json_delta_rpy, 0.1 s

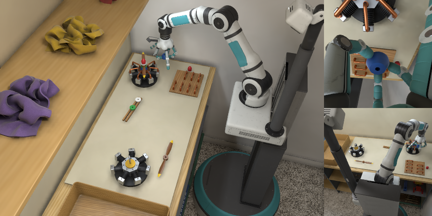R 609 -256 184, 1 -1 -100, -73 -69 0, 39, tips 0 -27 133, 109 -36 132, 16 22 133, -16 23 133, -110 -36 131. Base. Camera 178 1287 1487, 19 -65 -74, -96 -28 0

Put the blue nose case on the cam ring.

{"arm": {"position": {"x": -0.9, "y": 17.5, "z": 7.5}, "rotation": {"roll": 0.0, "pitch": 0.3, "yaw": 0.1}, "grip": 0.16}}
